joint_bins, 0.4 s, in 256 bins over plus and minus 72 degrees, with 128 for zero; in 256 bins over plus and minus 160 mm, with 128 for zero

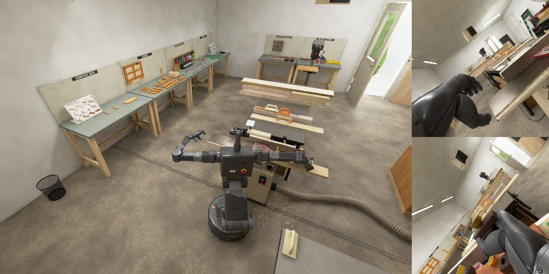R joints 60 116 -115 76 63 82 131, 227 -670 1005, 72 68 14, 68 -73 6, 0, tips 13 44 120, 21 46 124, 4 45 123, -13 46 121, -29 57 108. L joints 81 88 -76 109 -31 28 117, 488 304 1013, 43 -44 -78, -55 56 -62, 57, tips 15 -11 124, 21 -83 125, 4 -83 125, -13 -84 121, -27 -85 109. Torso joints 231. Base. Camera -1249 298 2289, 80 -1 -59, -2 -100 -1

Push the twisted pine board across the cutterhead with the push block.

128 128 128 128 128 128 128 0 128 128 128 128 128 128 128 128 128 128 128 128 128 128 128 128 128 128 128 128 128 128 153 128 128 128 128 128 128 128 128 128 128 128 128 128 128 128 128 128 128 128
